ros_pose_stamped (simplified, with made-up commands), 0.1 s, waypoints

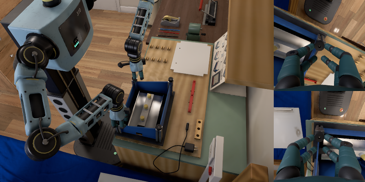R 312 -186 921, 0 0 -100, -9 100 0, 22, tips 18 -19 132, 19 20 132, -19 16 130, -19 -14 130. L 312 100 920, 0 0 -100, -42 91 0, 22, tips 19 19 131, 19 -19 131, -19 -13 129, -19 12 129. Base. Camera 588 -615 1793, -23 56 -79, 96 27 -9
right_pose: {position: {x: 0.3115, y: -0.1862, z: 0.9206}, orientation: {x: -0.045, y: 0.999, z: -0.002, w: 0.000}}
right_gripper: {position: 0.0224}
right_thumb: {thumb_x: 0.0185, thumb_y: -0.0189, thumb_z: 0.1318}
right_index: {index_x: 0.0186, index_y: 0.0196, index_z: 0.1316}
right_middle: {middle_x: -0.0186, middle_y: 0.0164, middle_z: 0.1302}
right_ring: {ring_x: -0.0186, ring_y: -0.0142, ring_z: 0.1300}
left_pose: {position: {x: 0.3124, y: 0.1004, z: 0.9202}, orientation: {x: -0.213, y: 0.977, z: 0.001, w: 0.001}}
left_gripper: {position: 0.0221}
left_thumb: {thumb_x: 0.0191, thumb_y: 0.0193, thumb_z: 0.1310}
left_index: {index_x: 0.0186, index_y: -0.0190, index_z: 0.1312}
left_middle: {middle_x: -0.0186, middle_y: -0.0134, middle_z: 0.1294}
left_ring: {ring_x: -0.0186, ring_y: 0.0125, ring_z: 0.1292}
base: {forward: 0.0000, left: 0.0000, turn_left: 0.000}

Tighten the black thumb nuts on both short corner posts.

right_pose: {position: {x: 0.3063, y: -0.1749, z: 0.9202}, orientation: {x: -0.369, y: 0.929, z: 0.002, w: 0.003}}
right_gripper: {position: 0.0329}
right_thumb: {thumb_x: 0.0185, thumb_y: -0.0249, thumb_z: 0.1308}
right_index: {index_x: 0.0186, index_y: 0.0246, index_z: 0.1314}
right_middle: {middle_x: -0.0186, middle_y: 0.0236, middle_z: 0.1312}
right_ring: {ring_x: -0.0186, ring_y: -0.0234, ring_z: 0.1310}
left_pose: {position: {x: 0.3036, y: 0.1090, z: 0.9209}, orientation: {x: -0.511, y: 0.859, z: -0.001, w: 0.003}}
left_gripper: {position: 0.0324}
left_thumb: {thumb_x: 0.0191, thumb_y: 0.0253, thumb_z: 0.1310}
left_index: {index_x: 0.0186, index_y: -0.0250, index_z: 0.1312}
left_middle: {middle_x: -0.0186, middle_y: -0.0231, middle_z: 0.1308}
left_ring: {ring_x: -0.0186, ring_y: 0.0228, ring_z: 0.1309}
base: {forward: 0.0009, left: -0.0003, turn_left: 0.001}
